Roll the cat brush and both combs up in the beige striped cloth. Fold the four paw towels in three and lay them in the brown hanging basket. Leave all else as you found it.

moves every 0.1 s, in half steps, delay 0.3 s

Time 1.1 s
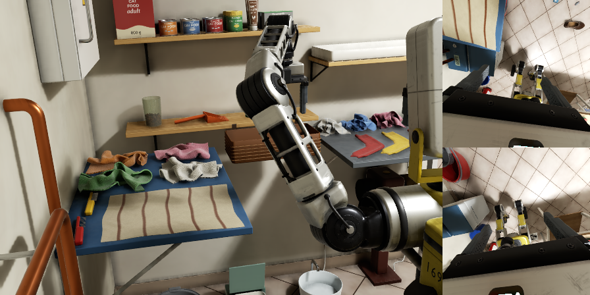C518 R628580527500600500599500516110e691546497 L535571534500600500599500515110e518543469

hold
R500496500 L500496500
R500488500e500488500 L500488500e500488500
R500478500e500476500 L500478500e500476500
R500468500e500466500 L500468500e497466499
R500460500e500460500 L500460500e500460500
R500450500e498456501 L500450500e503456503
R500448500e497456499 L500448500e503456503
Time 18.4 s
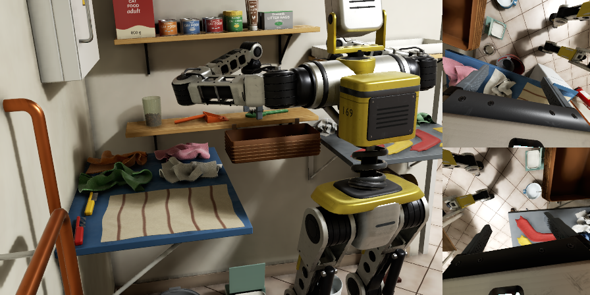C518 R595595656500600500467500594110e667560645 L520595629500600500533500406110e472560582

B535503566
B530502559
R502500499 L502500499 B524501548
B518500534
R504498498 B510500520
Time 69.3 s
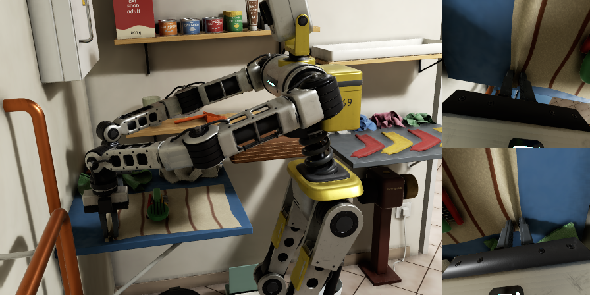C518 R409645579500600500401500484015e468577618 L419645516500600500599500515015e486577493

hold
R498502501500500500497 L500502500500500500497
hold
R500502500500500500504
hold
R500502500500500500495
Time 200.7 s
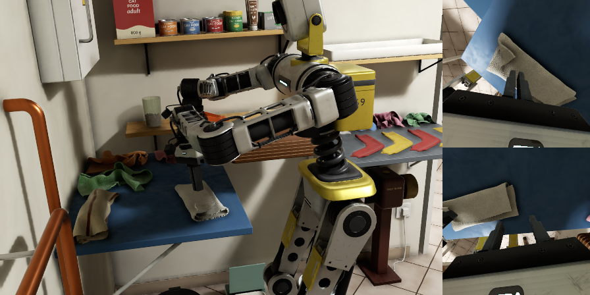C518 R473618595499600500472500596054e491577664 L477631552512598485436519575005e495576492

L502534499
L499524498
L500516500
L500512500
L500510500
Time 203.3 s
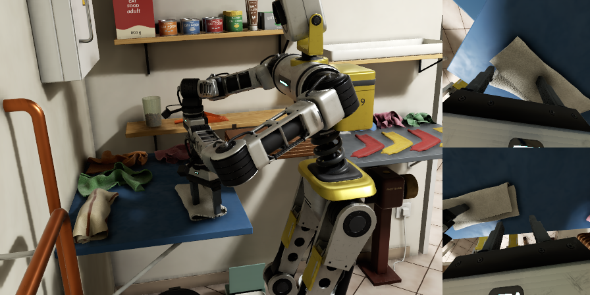C518 R473618595499600500472500596054e491577664 L482642545502600497435503576090e503583477

L500466500
L500464500500502500491
L503464497500512500500
L508466494500522500492
L509466491503526501500
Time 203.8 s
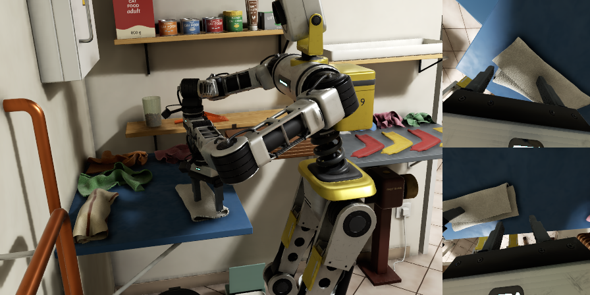C518 R472618595499600500472500596054e491576664 L484636544502600498435503576088e502579476

L509466491503528501491
L509468491503528501500
L508468494500528500491
L509468491500528500500
L510468493503526501500
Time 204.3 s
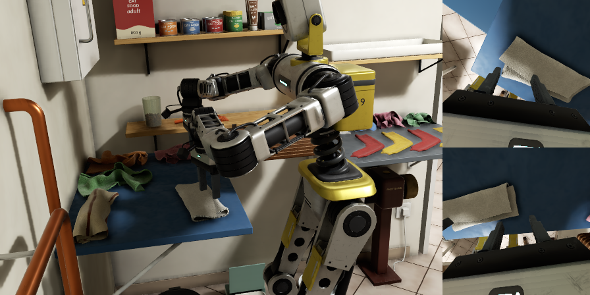C518 R473618595499600500472500596054e491576664 L485628542501600499451502587064e502575473

L507480495503516501500
hold
hold
hold
R496528486495502498510 L492524497505500502510
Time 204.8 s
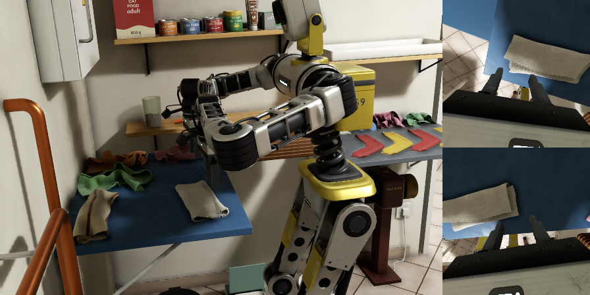C518 R473618595499600500472500596054e491576664 L488620540500600500472500596055e503571470

R491558474488502497518 L486550493512502503519
R490572467485502496500 L484560488514504502500
R492568471485504496500 L484556489512504503500
R495552483 L490546493508502503500
R498536495496500500500 L497534499
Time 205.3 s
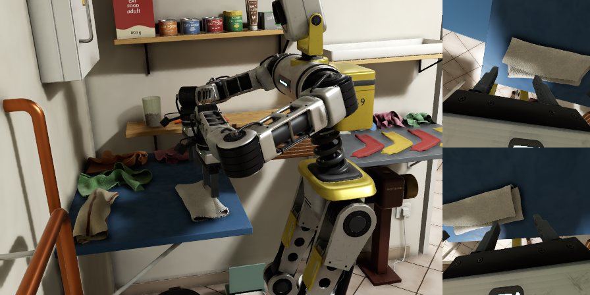C518 R471627590501600493473507596072e493582663 L485628539498600507474493596074e507576466

R501528497 L500528500
R500528500 L500528500e501506502
R500528500 L500528500
R500526500 L500526500
R500520500 L500520500
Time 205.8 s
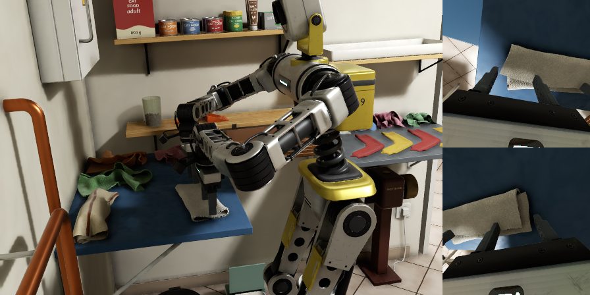C518 R470637588503599488474512596072e494586662 L484638538497599510475489596074e510580465

R500514500 L500514500
R500510500 L500510500
R500508500 L500508500
L500506500
hold
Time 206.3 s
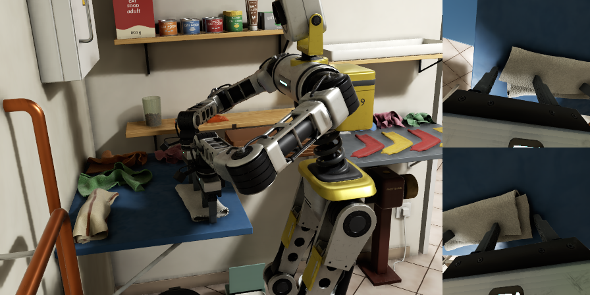C518 R470643588503599488474512596072e495588662 L484643538497599511475489596074e511582465

hold
R499502498500500500494 L499502503502500499494
R500502496499500498488 L498502505503500501487
R501502493497500499500 L498504505
R502502495497500499492 L498502505502498499492
R501502493497500499500 L499502507
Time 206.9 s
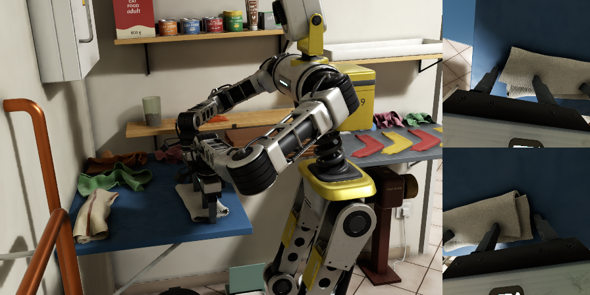C518 R470644588502599488474513596067e496588662 L484643539497599512475488596068e511582465

R502502495497500499494 L498504505503500501494
R503502492497500499500 L499502507
R502502495497500499493 L499502507504500500493
R501502493495500498500 L499502507505500502500
R502502495495500498494 L498504505505500502494
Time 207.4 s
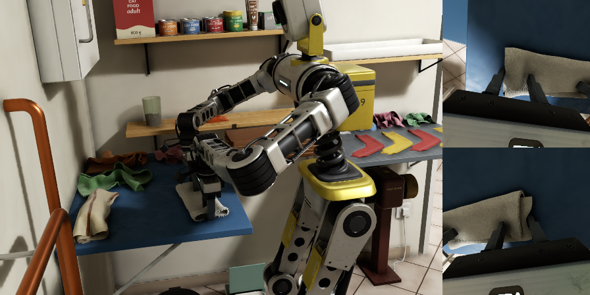C518 R471644586504599484474516595046e496589661 L483644541496599515475485596047e511583465

R503502492495500498500 L499502507505500502500
R502502495495500498494 L499502507506500499493
R501502493492500497500e503496507 L497502508509500500500
R502502495490500498493 L497504508510500502494
R501502493488500499500 L497502508511500504500
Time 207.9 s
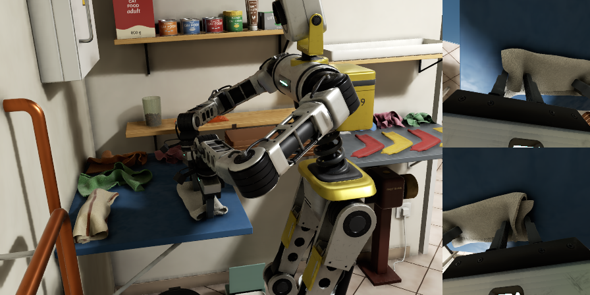C518 R471643584505598480474520594034e496590662 L483643542494598519475480595034e512584465

R503502492489500496500 L499502507511500504500
L500502504507500501500
R502502499497500499500
R500502500
hold
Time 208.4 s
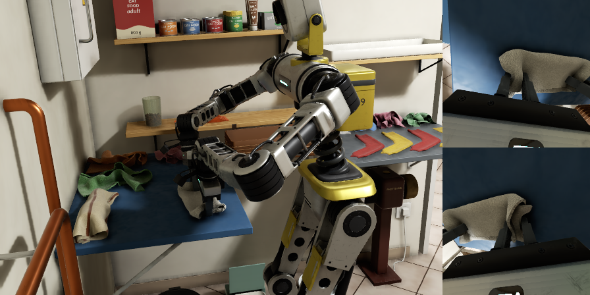C518 R472643582507596471475529592022e498589663 L482643544492596528476471593022e515585463

R500502500500500500490 L500502500500500500491
R501502497500500500490 L499502503
hold
hold
R502502499500500500492 L500504500500500500492
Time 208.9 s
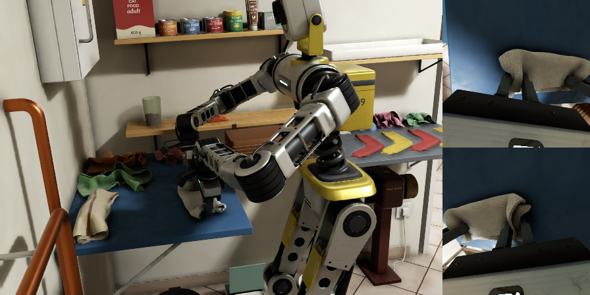C518 R472643582507595470475531592016e498589664 L482643544492595529476470592016e515585462

R501502497
L499504503
hold
R502506499502500499494 L501504502500500500493
hold
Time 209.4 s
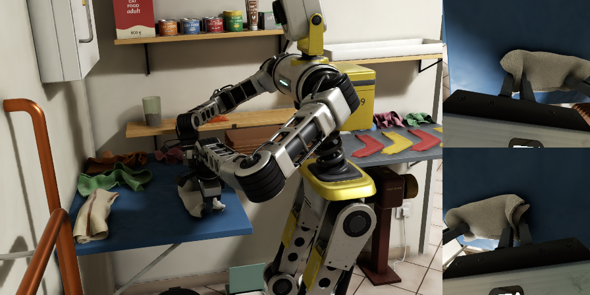C518 R472643582507595470475531592013e498589664 L482643545492595529476470592014e515585462

R501506497499500498500 L499504503
R503506497499500498500
hold
R502506499
hold
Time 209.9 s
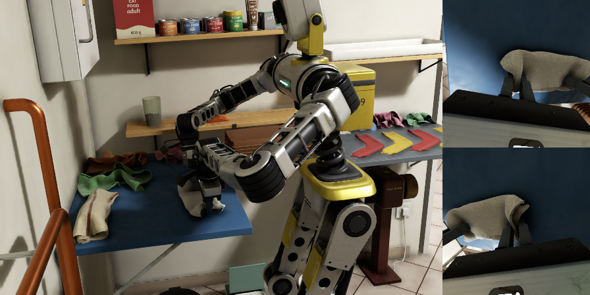C518 R472643581507595470475531592012e498590663 L482643545492595530476469592013e515585463

hold
R502494499 L500492500
R503482501 L500480500
R501476502 L500474500
R498472501 L500472500
R500470500 L499472498
R500472500 L499472498
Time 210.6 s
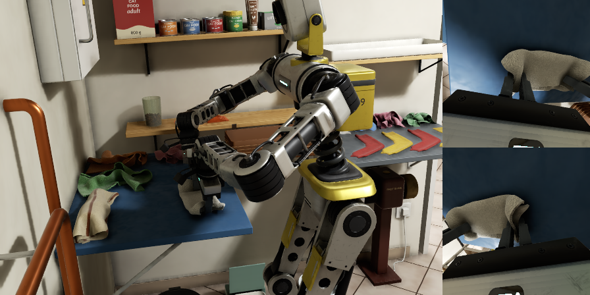C518 R472641581508595470475531592011e498589664 L482641545492595529476470592013e514584462

R500472500 L500472500
R500472500 L502472499
R501472502 L500472500
R501474502 L500474500e493482499
R498484501 L500484500
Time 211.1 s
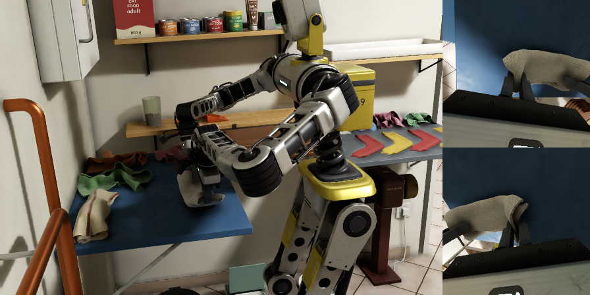C518 R472634582507595470475531592011e496586664 L482634545492595529476470592013e513581462

hold
hold
hold
hold
R503476501504504500500 L497474499495504498500
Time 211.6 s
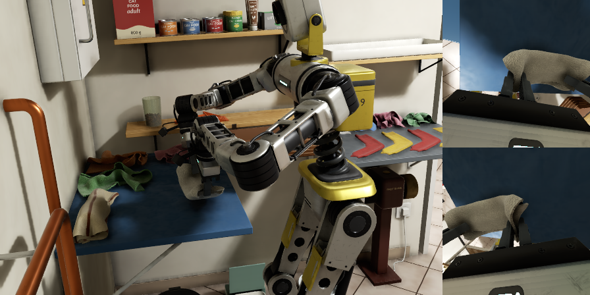C518 R472628582508595470475531592011e496585664 L482629545492595529476470592013e512578461

R507450501508508503500 L495448498492508497500
R508438503510510502500 L493438499490512498500
R508438503512512501500 L493440499490512498500
R505438502512512501500 L492440497490510498500
R508444503509510500500 L495442498490510498500
R505466502506506499500 L497464499493506499500
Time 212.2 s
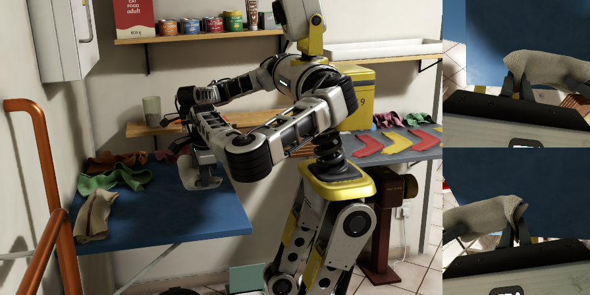C518 R473620582505597474479526594011e493581663 L481620545495597525480474595013e509573463

R501488502
hold
hold
R500502500501502502500
hold
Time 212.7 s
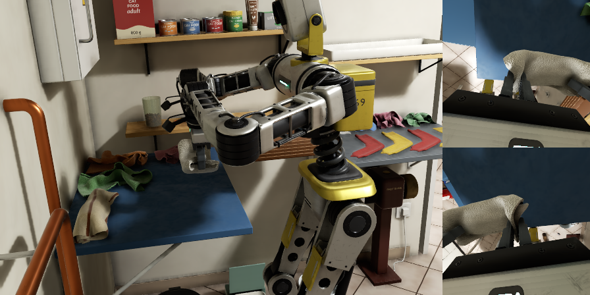C518 R474609583503598481486519597011e489577660 L480609544497598519486481597012e505567467

R500500500 B496500500
B485500500
B473500501
B469500501
B477500501
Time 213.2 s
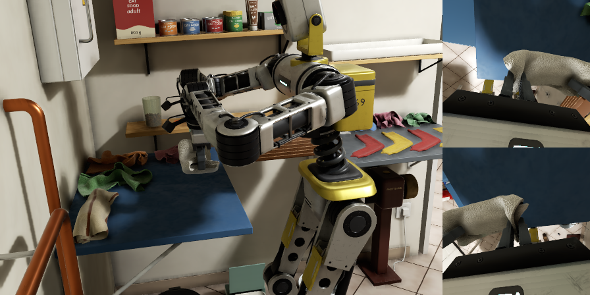C518 R475609583502598481486519597011e489577660 L480609544498598519486481597012e505567467

B491500499
B501500494
B503500486
B501500479
L503498501500502500500 B500500472
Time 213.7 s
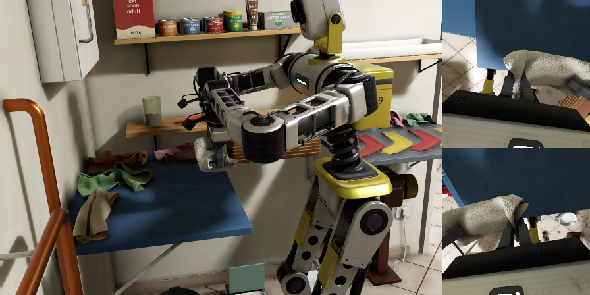C518 R487608584501598481486519597011e501576662 L493609546497598519486481597012e517567468

R501500502 B500500464
L498500501 B500500457
B499500451
B499500445
B500500439
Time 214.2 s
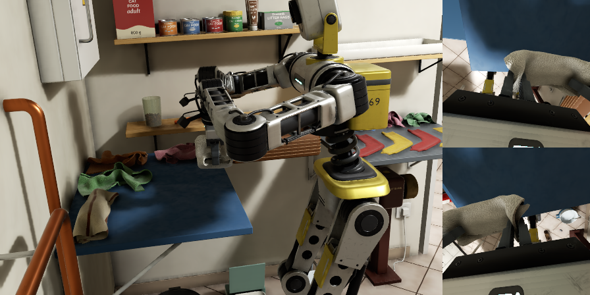C518 R487609592500598481495519598011e508576668 L490609554499598519495481598012e507567474

B500500434
B500500430
R501500502 L501500502 B500500426
R501500502500502500500 L501500502500500500495 B500500423
L500500500500500500495 B500500420
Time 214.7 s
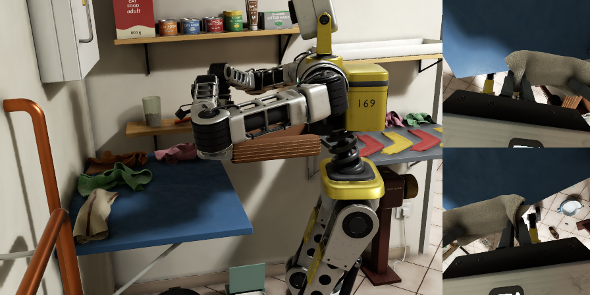C518 R496609614496598482518519597011e538577684 L489609576504598519519481596011e485567497

L502500499500500500495 B500500418
B500500416
L500500500 B500500416
L500500500501502502500 B500500416
B500500417
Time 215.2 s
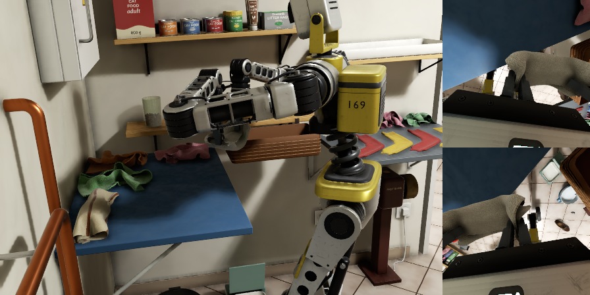C518 R511609635491598483543519588011e567577691 L494609600509598517543481588009e471567522

B500500418
B500500421
B500500423
B500500427
B500500431
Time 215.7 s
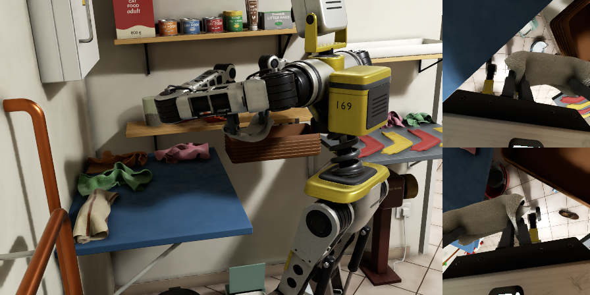C518 R538609654486598487571519568011e612577687 L510609627514598513571481568009e461567565

B500500435
B500500440
B500500446
L497500499 B500500453
L497500499500500500500 B500500459
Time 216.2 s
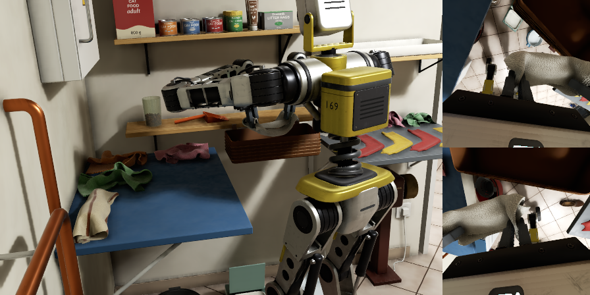C518 R559609662483598491585519549010e637577677 L526609642516598510585481549009e463567590

B500500466
B500500473
R498500501 B500500480
B500500487
L497500499
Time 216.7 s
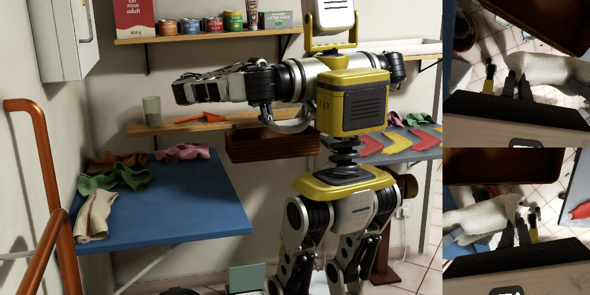C518 R576609664482598494592519534010e655577666 L539609650518598507592481534009e468567610

hold
hold
hold
R500500500
hold
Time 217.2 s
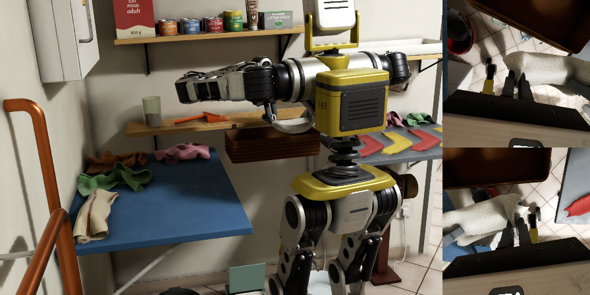C518 R579609664482598495593519530010e658577663 L543609652518598506593481530009e470567614

hold
R490502522500504500500 L490502526500504500500
R483502545500506500500 L480502553500506500500
R478504554500508500500 L474504564500508500500
R478504554500508500500 L475504563500508500500
R478504554500508500500 L475504561501508502500
R480504553500508500500 L475502561503508501500
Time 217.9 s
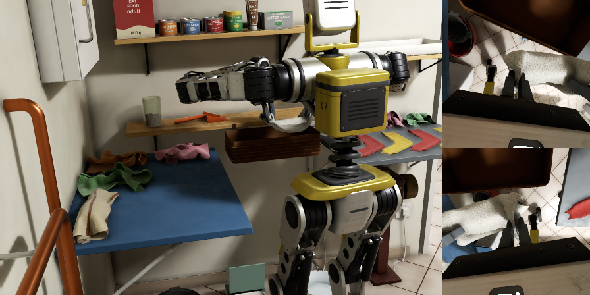C518 R577609669482598495594519528010e656577664 L540609657518598505594481528009e471567615

R480504553500508500500 L475502563503508501500
R479502551500508500500 L475502563500506500500
R478502554500508500500 L475504561500506500500
R478504554500508500500 L475504561503508501500
R480504553500508500500 L475504563503508501500
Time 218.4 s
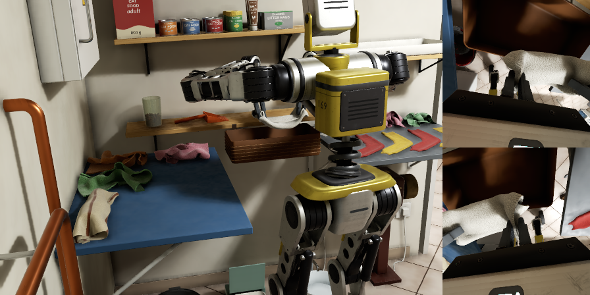C518 R571610683482598496596519522010e648576667 L534610674519598504596481522009e475567619

R482504547502508499500 L478502558501508502500
R488502532 L485502535
L494500511
L498500501502500499500
R502500499500502500500
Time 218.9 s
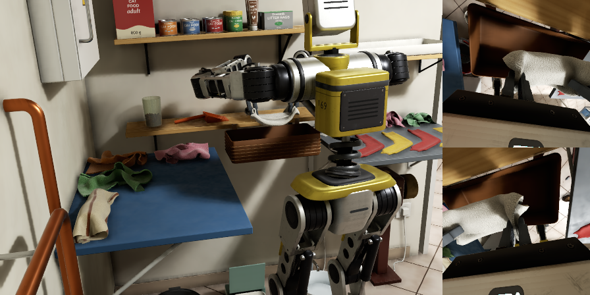C518 R566611697482598496597519516010e639575669 L527611691519598502597481516009e484565626

hold
R500504500 L500504500
R501524502 L498524501e501502502
R499546503 L499546503
R500556504 L498556505499502503500
